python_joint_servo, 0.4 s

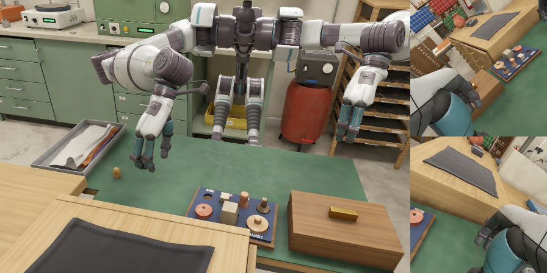R joints 113 40 -67 96 45 -93 68, 884 -193 101, 1 -1 -100, 93 -36 1, 46, tips 21 25 153, 30 91 155, 5 91 155. L joints 149 65 -103 108 86 -61 26, 771 305 187, 0 1 -100, -94 33 0, 49, tips 21 -23 153, 30 -93 155, 6 -93 155. Torso joints 275. Camera 1501 22 576, -84 -11 -53, -15 99 3
right.servo_j([1.979, 0.692, -1.165, 1.681, 0.788, -1.629, 1.192])
right.gripper.move(0.046)
right.move_thumb(0.021, 0.025, 0.153)
right.move_index(0.030, 0.091, 0.155)
right.move_middle(0.005, 0.091, 0.155)
left.servo_j([2.603, 1.134, -1.790, 1.879, 1.495, -1.068, 0.454])
left.gripper.move(0.049)
left.move_thumb(0.021, -0.023, 0.153)
left.move_index(0.030, -0.093, 0.155)
left.move_middle(0.006, -0.093, 0.155)
torso.move(0.275)

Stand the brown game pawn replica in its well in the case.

right.servo_j([1.966, 0.767, -1.161, 1.690, 0.777, -1.672, 1.268])
right.gripper.move(0.047)
right.move_index(0.030, 0.092, 0.154)
right.move_middle(0.005, 0.092, 0.155)
left.servo_j([2.605, 1.133, -1.789, 1.879, 1.496, -1.070, 0.453])
left.gripper.move(0.050)
torso.move(0.274)
